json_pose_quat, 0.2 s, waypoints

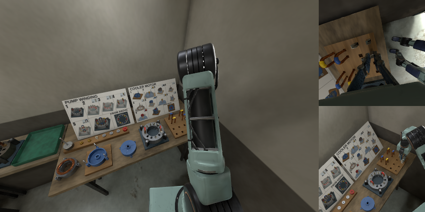R 486 -122 53, 0 0 -100, -94 -33 0, 13. Base. Camera 4 131 695, 74 -4 -67, -5 -100 0
{"arm": {"position": [0.486, -0.122, 0.053], "rotation": [0.001, 0.815, -0.580, 0.001], "gripper": 0.013}, "base": [0.000, 0.000, 0.000]}

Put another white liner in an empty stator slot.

{"arm": {"position": [0.481, -0.096, 0.132], "rotation": [0.002, 0.857, -0.514, -0.001], "gripper": 0.007}}
